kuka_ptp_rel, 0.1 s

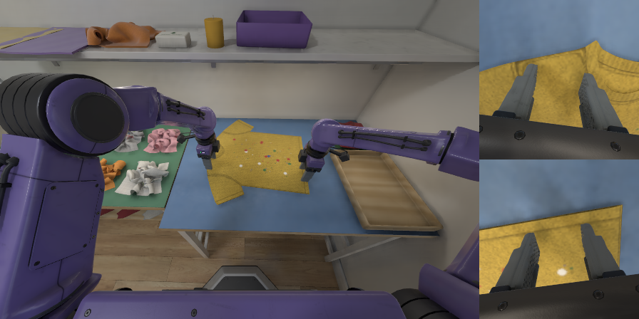R joints 127 49 42 106 -49 -79 -16, 495 -258 34, 0 0 -100, -99 14 0, 50. L joints 134 -7 13 85 9 -57 -65, 554 122 34, 0 0 -100, 99 -15 0, 50. Torso joints 604. Base. Head 0 50. Camera 127 0 556, 64 0 -77, 0 -100 0

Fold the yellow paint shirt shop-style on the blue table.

R: PTP_REL {A1 -0.37, A2 -0.08, A3 -0.07, A4 -0.12, A5 -0.34, A6 0.41, A7 -0.13}
L: PTP_REL {A1 -0.26, A2 -0.07, A3 -0.03, A4 -0.10, A5 -0.08, A6 0.19, A7 -0.02}
